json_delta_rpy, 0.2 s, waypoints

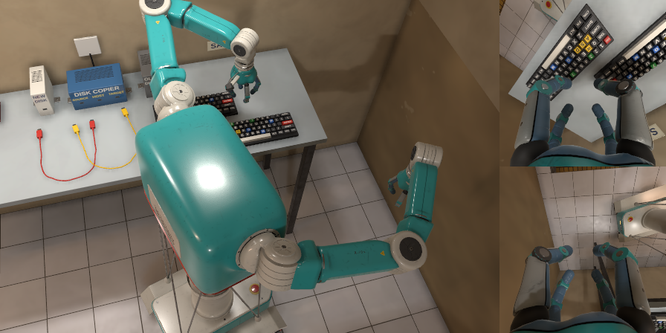R 565 -211 934, 1 0 -100, -45 89 -1, 44, tips 0 -29 123, 29 0 124, 0 29 123, -29 0 123. L 314 342 992, 0 -1 -100, -96 26 -1, 47, tips 0 30 123, 30 0 123, 0 -31 123, -30 0 123. Base. Camera -267 -586 2194, 31 46 -83, 86 -50 5

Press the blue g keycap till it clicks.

{"right": {"position": {"x": -0.1, "y": 0.0, "z": -0.3}, "thumb": {"thumb_x": 0.0, "thumb_y": 0.4, "thumb_z": -0.1}, "index": {"index_x": 0.1, "index_y": 0.0, "index_z": -0.1}, "middle": {"middle_x": 0.0, "middle_y": -0.4, "middle_z": 0.2}, "ring": {"ring_x": -0.1, "ring_y": 0.0, "ring_z": 0.0}}, "left": {"position": {"x": 0.4, "y": 2.2, "z": 0.3}, "rotation": {"roll": 0.1, "pitch": 0.0, "yaw": 0.0}, "grip": 0.36, "thumb": {"thumb_x": 0.0, "thumb_y": -1.0, "thumb_z": 0.5}, "index": {"index_x": -0.8, "index_y": 0.0, "index_z": 0.0}, "middle": {"middle_x": 0.0, "middle_y": 0.2, "middle_z": 0.0}, "ring": {"ring_x": 0.2, "ring_y": 0.0, "ring_z": 0.0}}}
